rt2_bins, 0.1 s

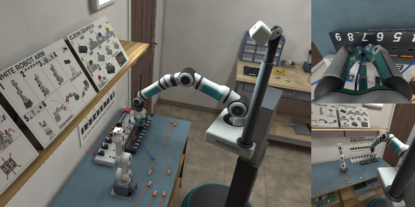R 712 97 69, 1 -19 -98, 65 74 -14, 7, tips 0 -12 146, 13 -3 147, 7 11 146, -6 8 146, -9 -2 146. Base. Camera -232 1455 1289, 44 -72 -53, -84 -54 5

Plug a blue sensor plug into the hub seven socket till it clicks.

0 128 128 128 128 128 128 210 128 128 128 128 128 128 128 128 128 128 128 128 128 128 128 128 128 128
